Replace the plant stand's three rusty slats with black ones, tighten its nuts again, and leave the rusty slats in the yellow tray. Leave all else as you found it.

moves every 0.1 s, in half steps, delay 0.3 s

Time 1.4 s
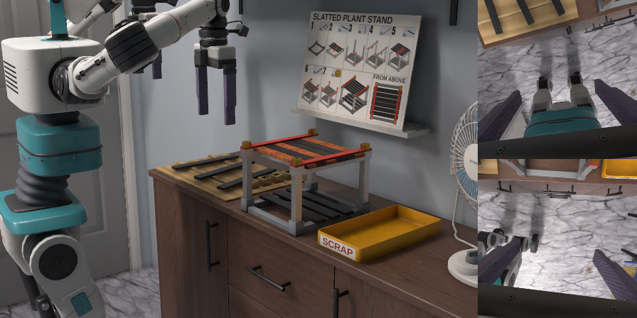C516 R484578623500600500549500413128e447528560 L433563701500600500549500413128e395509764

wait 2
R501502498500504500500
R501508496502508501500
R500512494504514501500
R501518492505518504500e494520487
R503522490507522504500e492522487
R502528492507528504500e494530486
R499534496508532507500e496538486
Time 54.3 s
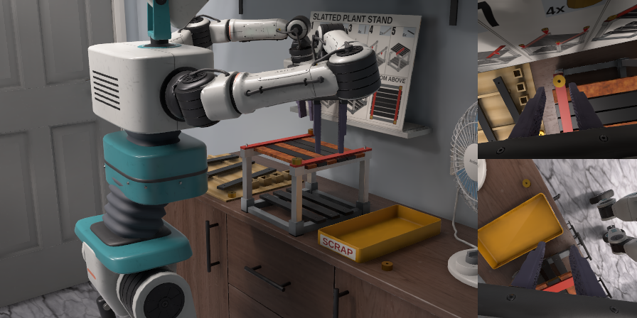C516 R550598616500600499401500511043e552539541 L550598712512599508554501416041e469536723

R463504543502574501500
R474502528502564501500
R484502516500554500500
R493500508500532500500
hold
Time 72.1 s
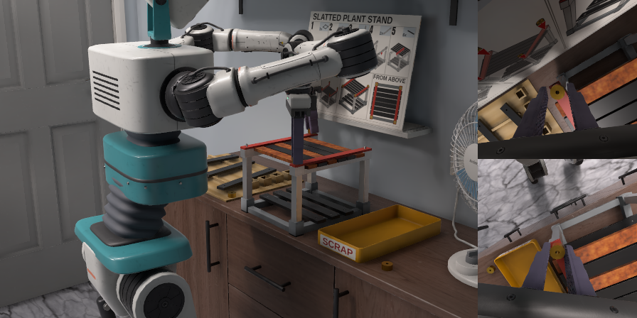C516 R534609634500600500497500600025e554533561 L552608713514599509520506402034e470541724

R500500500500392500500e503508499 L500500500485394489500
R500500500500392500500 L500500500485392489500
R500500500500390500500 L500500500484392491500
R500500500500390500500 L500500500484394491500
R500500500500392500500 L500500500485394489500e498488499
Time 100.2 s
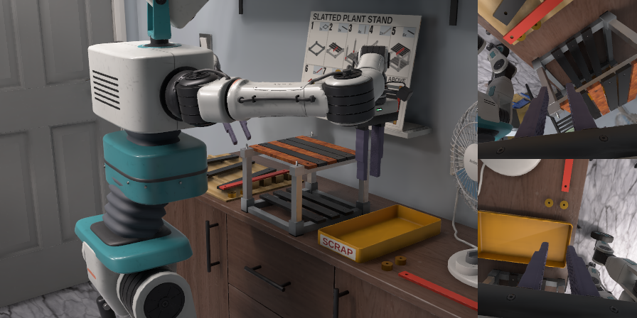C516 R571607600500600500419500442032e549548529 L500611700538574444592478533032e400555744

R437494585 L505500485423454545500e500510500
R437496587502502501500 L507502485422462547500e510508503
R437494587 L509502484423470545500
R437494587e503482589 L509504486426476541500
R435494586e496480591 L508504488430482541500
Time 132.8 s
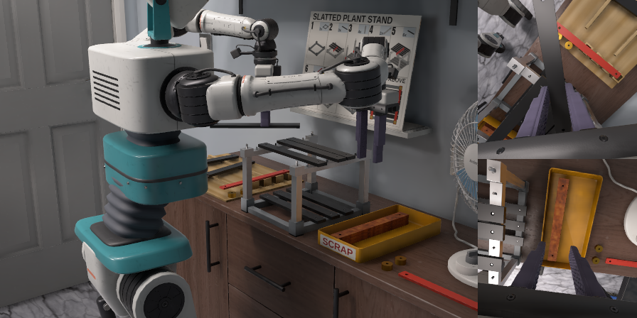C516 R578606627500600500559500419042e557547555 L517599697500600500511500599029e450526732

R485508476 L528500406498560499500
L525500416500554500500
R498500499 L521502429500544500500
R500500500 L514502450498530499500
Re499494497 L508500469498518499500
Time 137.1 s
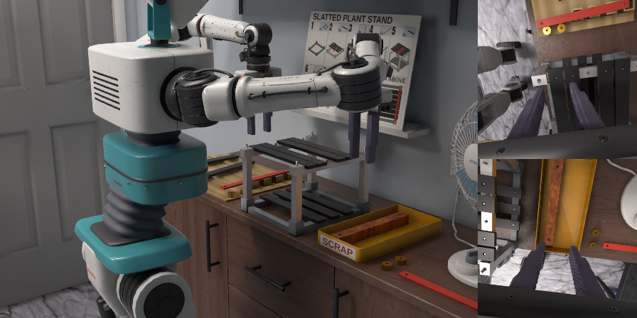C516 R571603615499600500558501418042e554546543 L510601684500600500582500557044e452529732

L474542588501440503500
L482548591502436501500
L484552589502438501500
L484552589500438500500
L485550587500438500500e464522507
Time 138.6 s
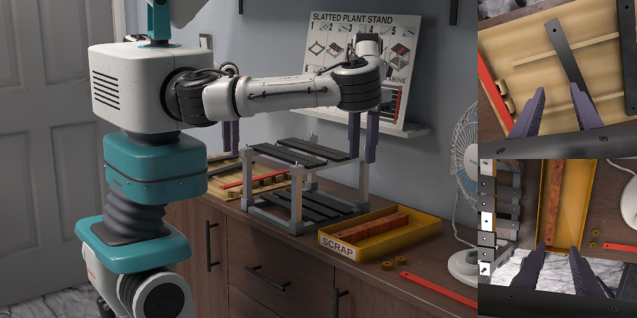C516 R571603615500600500558500418042e554546543 L489637758500600499447501585044e418549745

L500502506
L499500502500500500500
hold
hold
L500512500e504496499
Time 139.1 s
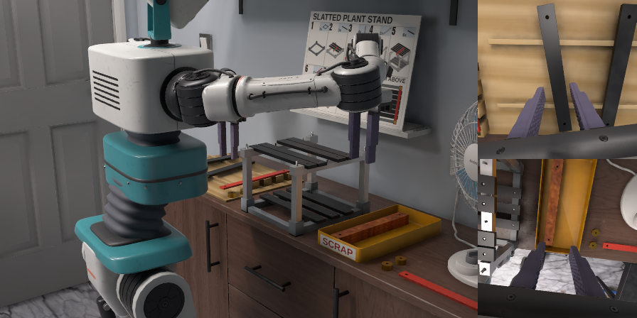C516 R571603615500600500558500418042e554546543 L488642767500600500429500570044e419552746

L498524499
L500532500500498500500
L499536502
L499532502
L500524500500500500460
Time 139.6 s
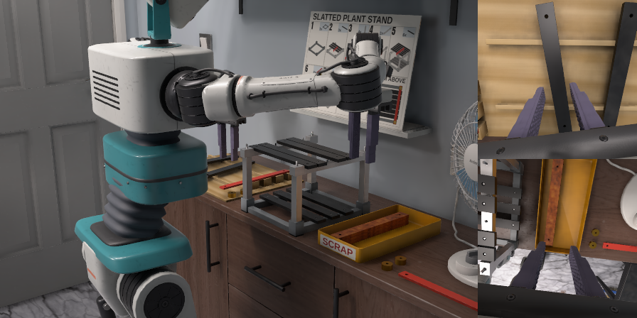C516 R571603615500600500558500418042e554546543 L488644767500600500429500571044e420552746

L500512500500500500460
L498504499500500500460
hold
hold
L500498500500500500471
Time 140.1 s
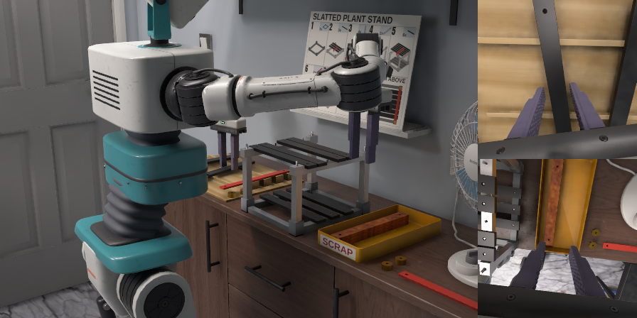C516 R571603615500600500558500418042e554546543 L488652767500600500428500570044e422554745

hold
L500488500
L500476500
L501454498
L499432497
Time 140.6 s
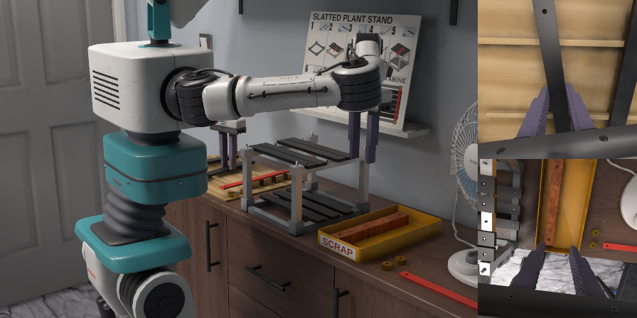C516 R571603615500600500558500418042e554546543 L487652767500600500428500570029e422554746

L493414496
L489404494
L490398493
L492398491e478468495
L497400482e489466494
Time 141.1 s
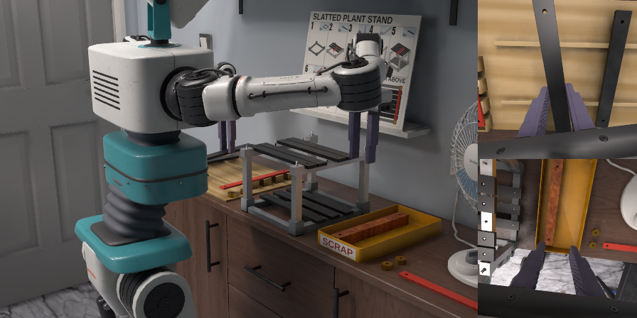C516 R571603615500600500558500418042e554546543 L486635767500600500428500570029e417550745

L503404472499502502500e496470494
L515418454500516500500e506474496
L528434440500532500500e520472496
L539458424499542502500e533476496
L548476415499550502500e544480495
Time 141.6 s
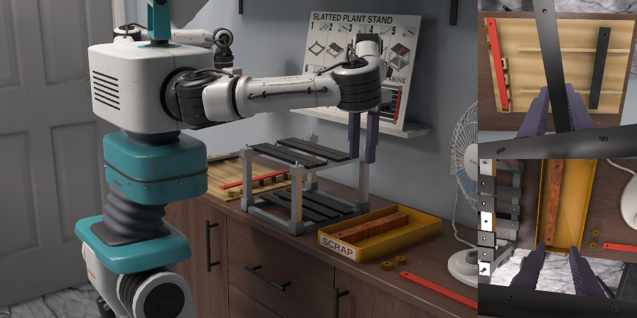C516 R571603615500600500558500418042e554546543 L486607761501600500430500571029e412542744

L551492411500550500500e548482494
L553498412498546499500
L553502412498546499500
L553502412498546499500
L553500412498546499500
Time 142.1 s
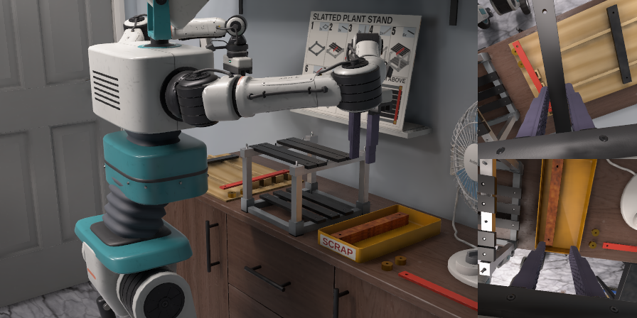C516 R571603615500600500558500418042e554546543 L498599739500600501466499594029e422535743

L553500412498546499500e566486477
L551502411501546498500e567486473
L553500412501544498500e569490469
L553500412498544499500e572494464
L553500414498546499500
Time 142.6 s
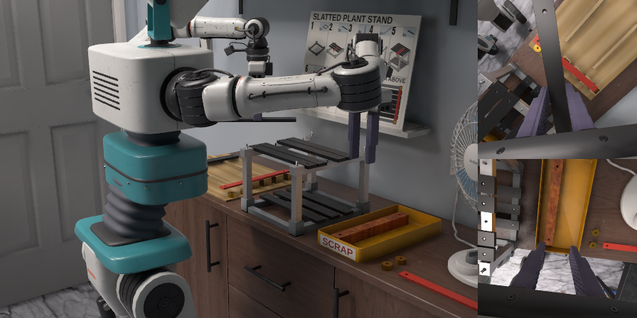C516 R571603615500600500558500418042e554546543 L511599717499600500506500600029e440532739

L553500412500546500500
L551502411500546500500
L551500411499546497500
L552500416499544497500
L545500424501540498500
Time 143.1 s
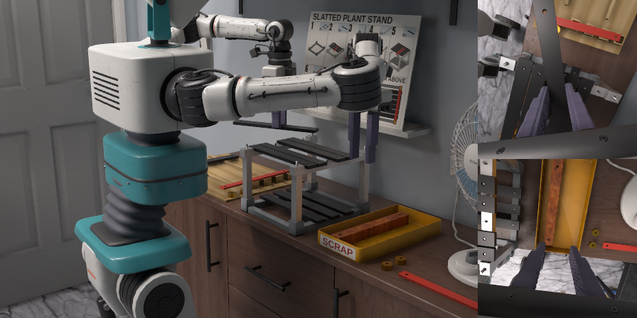C516 R571603615500600500558500418042e554546543 L526599693499600500548500588029e460530728

L537502436500532500500
L527500454498522499500
L517500474499514497500
L507500490
L501500496500502500500
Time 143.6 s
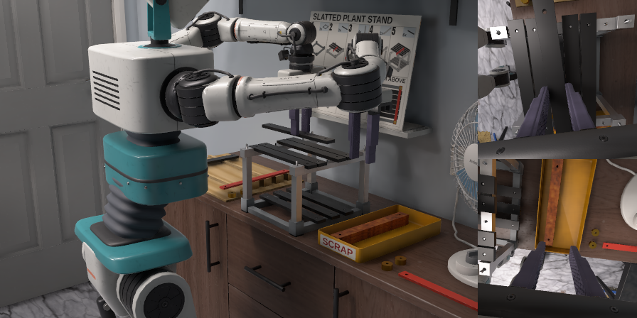C516 R571603615500600500558500418042e554546543 L540600670499600500580501561029e477532712

hold
hold
L499504502
L499512502
L499524502
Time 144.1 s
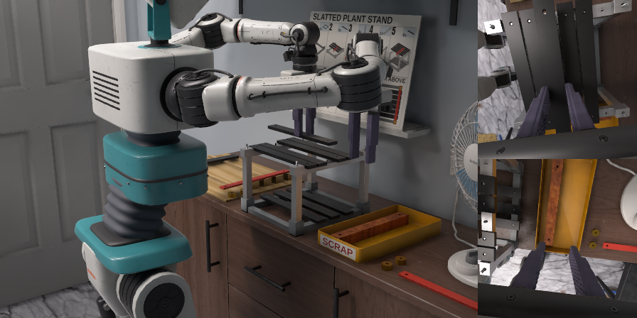C516 R571603615500600500558500418042e554546543 L542600667500600500582500557029e479533710

L499532502
L499530502
L500524500
L500518500e500500500
L500514500
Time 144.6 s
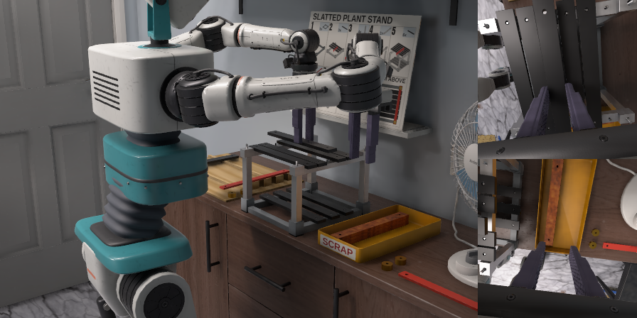C516 R571603615500600500558500418042e554546543 L541605668500600500582500557029e480535710

L500510500
L500510500
L500510500
L500510500
hold
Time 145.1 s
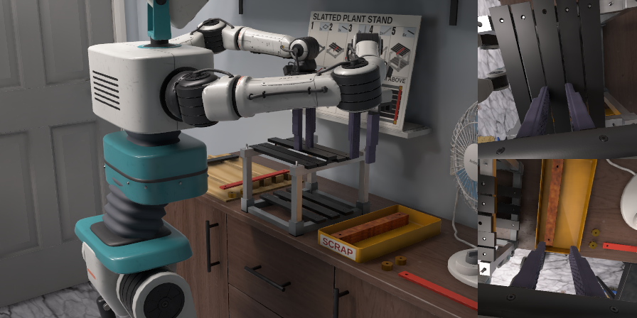C516 R571603615500600500558500418042e554546543 L541609668500600500582500557029e480536710

hold
hold
L500500500500500500510
L500500500500500500509
hold
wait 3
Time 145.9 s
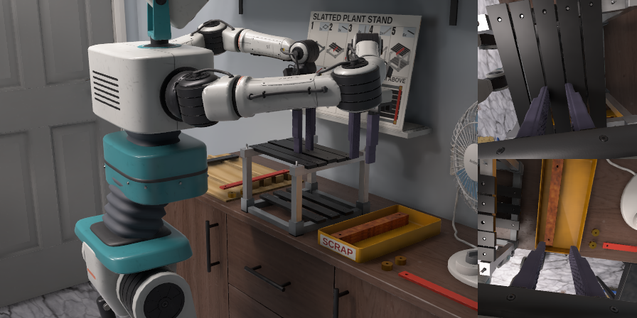C516 R571603615500600500558500418042e554546543 L541611668500600500582500557029e480537711

L500494500500500500506
L500484500
L496468505
L489452515
L476454536
L458474564
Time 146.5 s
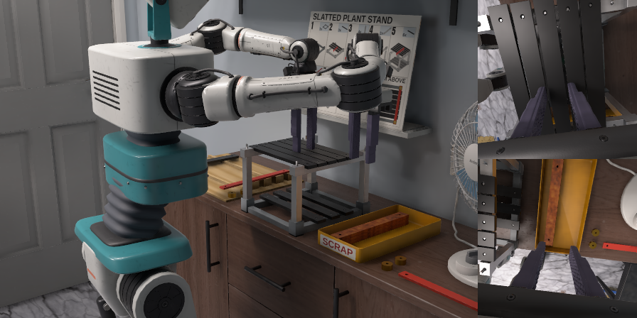C516 R571603615500600500558500418042e554546543 L541610668500600500582500557044e480537711

L445492581
L441498586
L444500585
L444502585
L444506585499498502500e426504548
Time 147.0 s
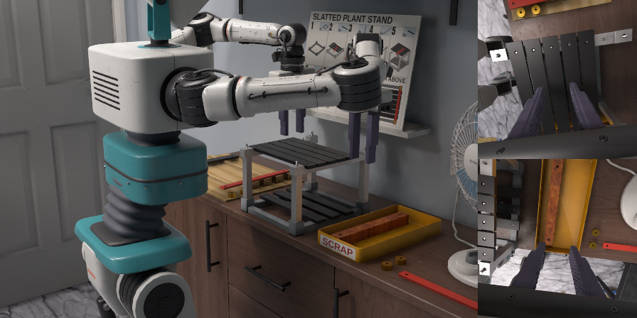C516 R571603615500600500558501418042e554546543 L533601681501600500582500557044e469533722

L445512585499492502500
L448518584502482501500
L450526585502468501500
L454532584499458502500
L456538585499454502500
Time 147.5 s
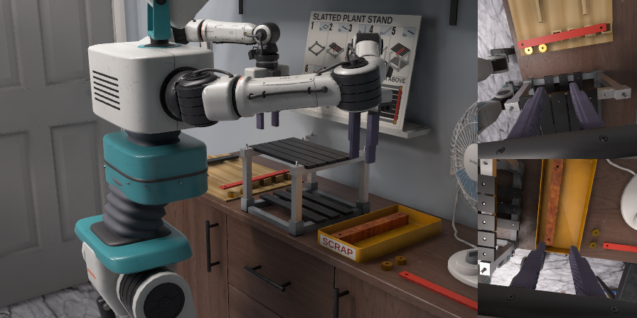C516 R571603615500600500558501418042e554546543 L518602702501600499581500558044e448535736

L456542585502456501500
L457540583502456501500e448520513
L457540583500456500500e449516509
L459540583500456500500
L459540583502456501500
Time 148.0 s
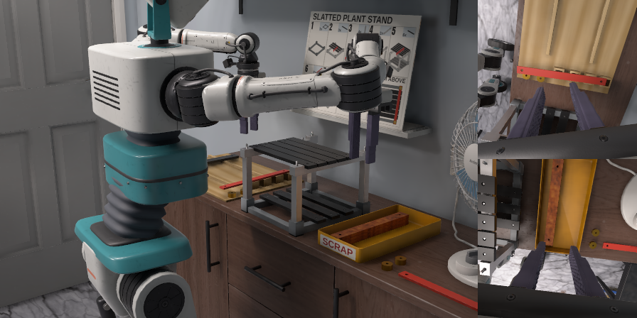C516 R571603615500600500558501418042e554546543 L504612728500600500553500584044e430541743

L456540585502456501500
L457540583500456500500
L457540583500458500500
L457540583502458501500
L457540583502456501500e487508500
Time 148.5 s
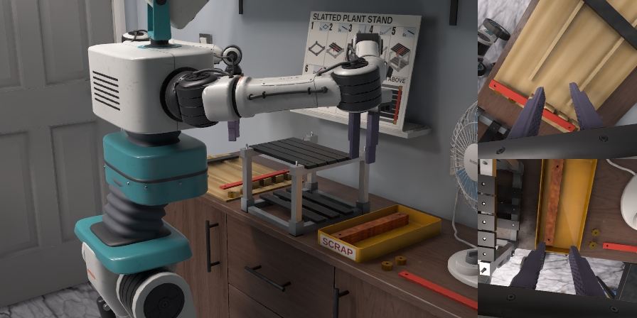C516 R571603615500600500558501418042e554546543 L492623751500600500513500599044e417547745

L456540585502456501500
L458538585503456499500
L460538578500460500500
L466532567500466500500
L475524551502474501500
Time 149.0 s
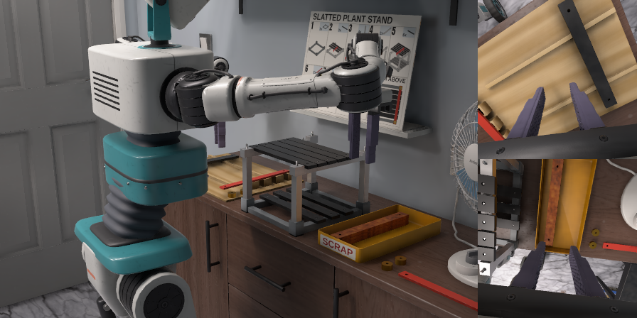C516 R571603615500600500558501418042e554546543 L480633771500600499475501597044e412551745

L483516532502482501500
L490508518503490499500
L498502508
hold
hold
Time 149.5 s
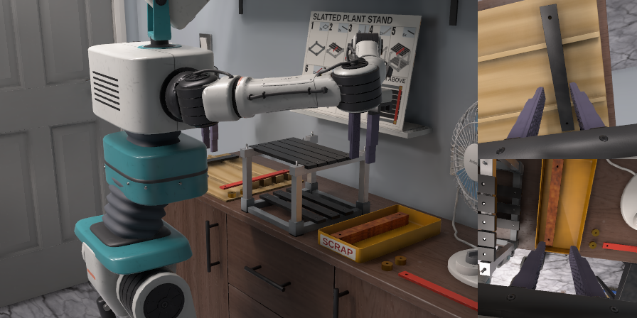C516 R571603615500600500558500418042e554546543 L470642790500600499445501583044e414555746

hold
hold
L498510499
L498524499499502502500
L501534498
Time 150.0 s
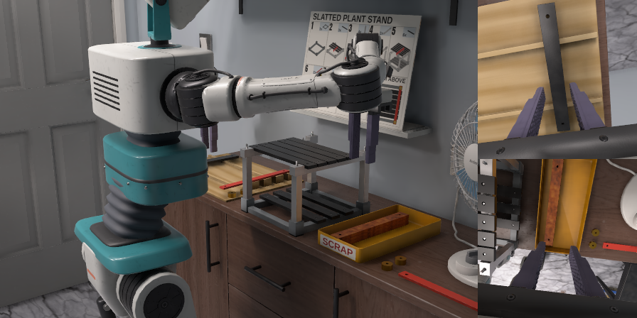C516 R571603615500600500558500418042e554546543 L470642791501600500443500582044e413555746

L503536499500502500500
L500532500
L500522500
L500512500
hold
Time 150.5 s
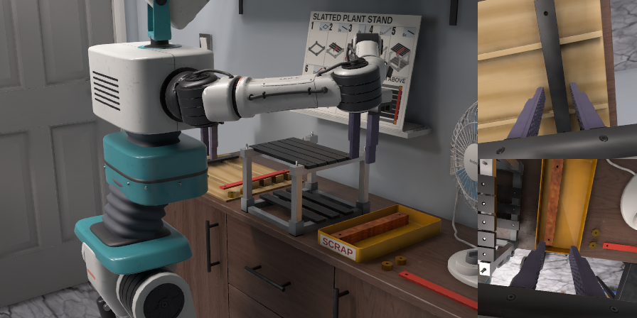C516 R571603615500600500558500418042e554546543 L470650791500600500445500583044e415557746

hold
L500498500500500500460
L500500500500500500460
L500500500500500500460
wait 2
L500500500500500500471
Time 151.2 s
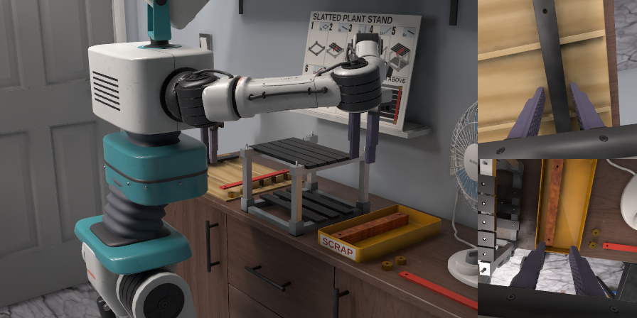C516 R571603615500600500558500418042e554546543 L470652791500600500444500583044e416558746

L500498500
L500488500
L500474500
L498450499
L497426497
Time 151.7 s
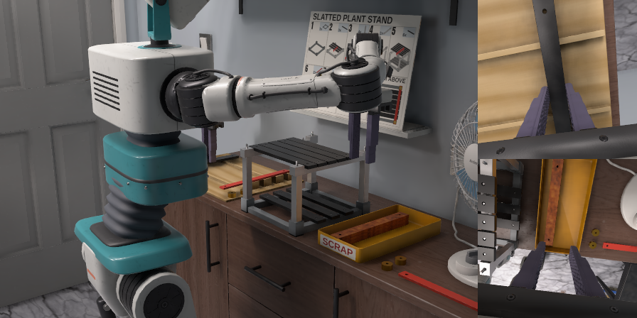C516 R571603615500600500558500418042e554546543 L470652791500600500445500583029e416558746

L493408496
L489398494e474462496
L492394493
L493394489
L502398480
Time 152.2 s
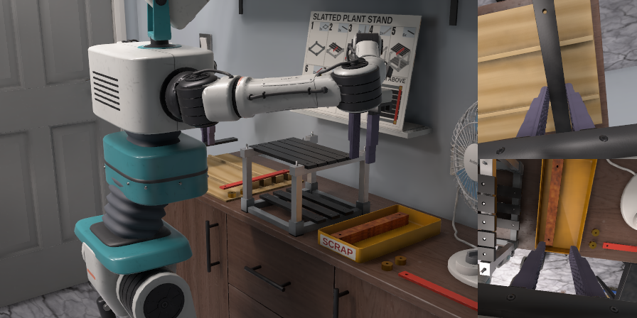C516 R571603615500600500558500418042e554546543 L469636790500600500445500583029e411553745

L514404469500502500500
L533420450500516500500
L550442434499530502500
R500500500 L562468425499536502500
L569486421498536499500
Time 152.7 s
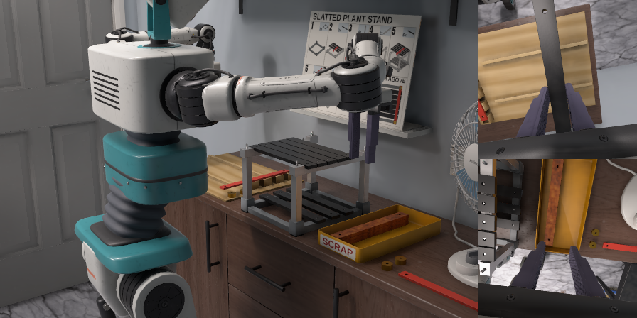C516 R571603615500600500558500418042e554546543 L470605784501600501446500584029e406545744

L572496420498534499500e542482499
L572500420498534499500e549478497
L572500420498534499500e554484496
L572500420500532500500
L572502420500532500500
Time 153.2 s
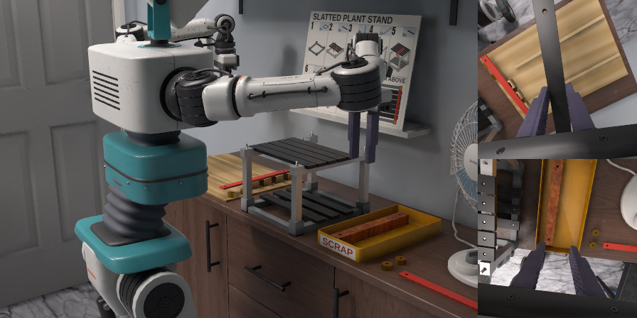C516 R571603615500600500558500418042e554546543 L488599763500600500477500597029e415540744

L572502420499532497500
L572500420499532497500
L570500419500534500500
L572500420500534500500
L572500420498532499500e574488467
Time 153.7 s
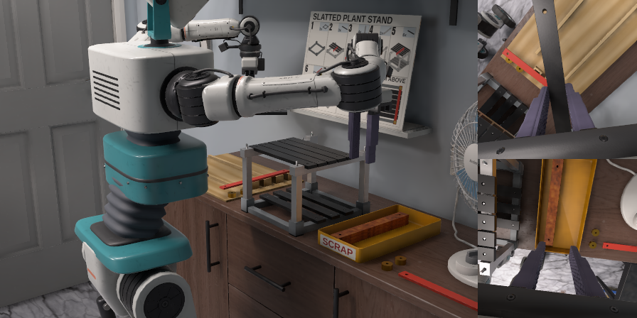C516 R571603615500600500558500418042e554546543 L507599743500600500505500600029e432537742

L572500420499532497500
L571500422501532498500
L571500422500532500500
L572500420500532500500
L572500420501532498500
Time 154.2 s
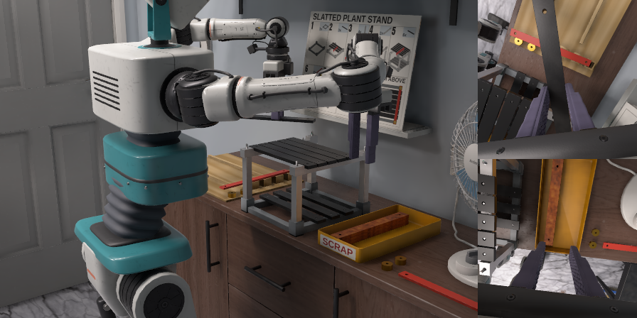C516 R571603615500600500558500418042e554546543 L528599719500600500540500592029e453535734

L572500420501534498500
L571502422501534498500
L569502423499532497500
L562500430499528497500
L555498440501524498500
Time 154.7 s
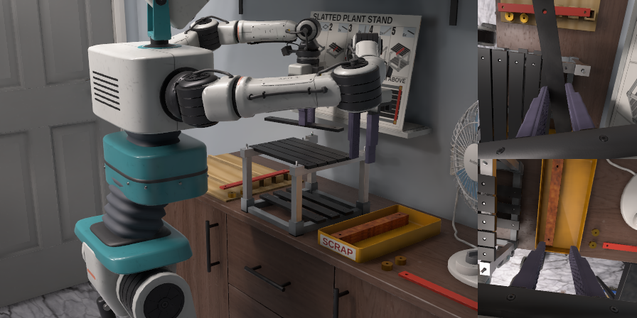C516 R571603615500600500558500418042e554546543 L547599699499600500564500577029e474536717

L541500458501518498500
L524500476501510498500
L511500491
hold
L500500500500500500500
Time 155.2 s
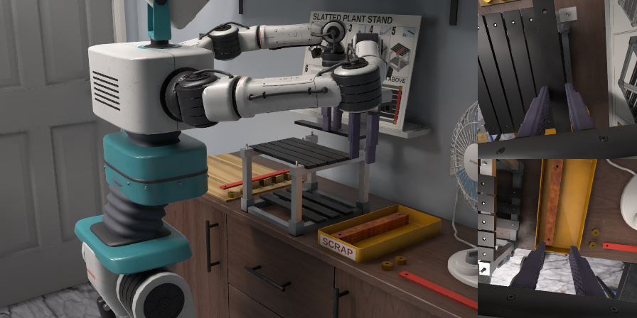C516 R571603615500600500558500418042e554546543 L563600681500600500582500558029e489539695

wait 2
L497504501
L497512503
L496522507
L495530509
L496532507
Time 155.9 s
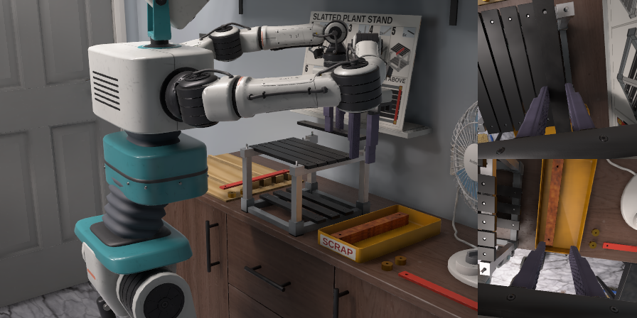C516 R571603615500600500558500418042e554546543 L564600680500600500582500557029e490540693

L496526505
L497518503
L499512502
L500510500
L500510500
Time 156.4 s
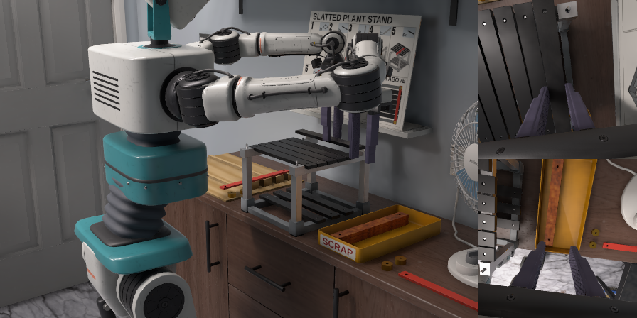C516 R571603615500600500558501418042e554546543 L563607682500600500582500557029e489543697

L500510500
L500508500
L500506500
L500502500
hold
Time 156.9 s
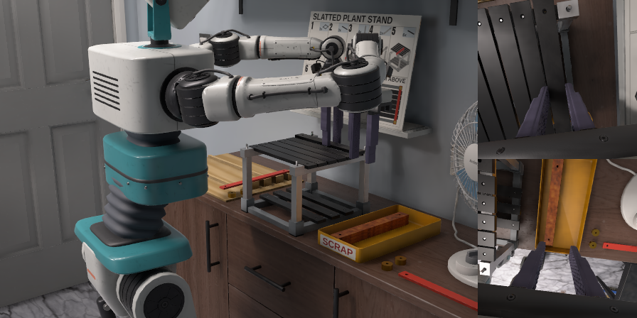C516 R571603615500600500558500418042e554546543 L562611682500600500582500557029e489544698

hold
L500500500500500500510
L500500500500500500509
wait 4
R500500500500504500494 L500494500
R499500497500510500500 L500484500
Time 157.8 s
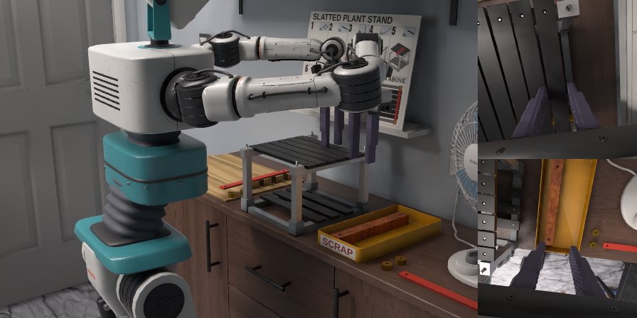C516 R571603615500600500558500418042e554546543 L562611682500600500582500557036e489545698

R497500495500520500500 L496468505
R498500493500534500500 L489450515500500500497
R496498492500546500500 L473454538
R495498490498554499500 L456474566
R495500490498560499500 L444492583
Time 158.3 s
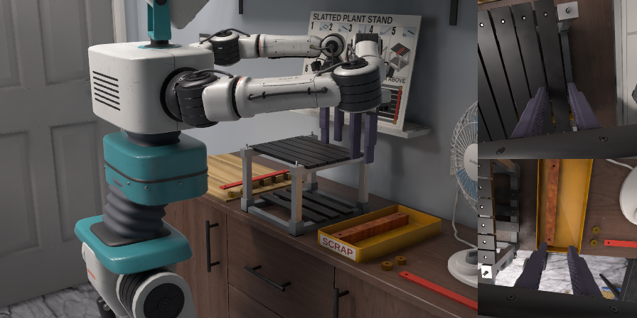C516 R571603614500600500551500414036e554546542 L562608683500600500582500557038e488543698

R497500491500562500500e495492488 L440498588e443488580
R497500489500560500500 L441502586e440490571
R498502487500560500500 L440504584
R498504487500562500500 L438510575499506502500
R497502489500562500500 L439520560499518502500
